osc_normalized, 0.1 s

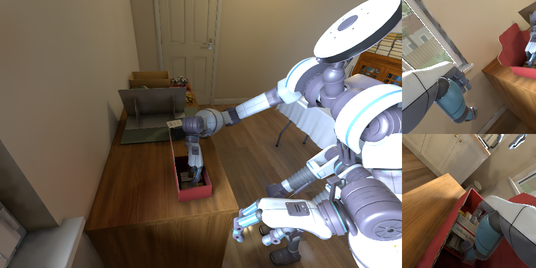R 686 2 33, 22 2 -98, -8 100 0, 35, tips 22 20 142, 23 95 143, 8 56 79. L 567 421 254, 31 -7 -95, -91 25 -32, 52, tips 21 -22 153, 30 -94 154, 6 -94 154. Base. Camera 752 654 726, -13 -82 -56, -99 13 4

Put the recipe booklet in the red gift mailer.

[0.000, 0.000, 0.000, 0.000, 0.000, 0.000, 0.39, 0.000, 0.000, 0.000, -0.005, 0.007, 0.009, 0.000, 0.000, 0.000, 0.000, 0.000, 0.000, 0.000, 0.000, 0.000, 0.12, 0.000, 0.000, 0.000, 0.000, 0.000, 0.000, 0.000, 0.000, 0.000, 0.000, 0.000, 0.000]
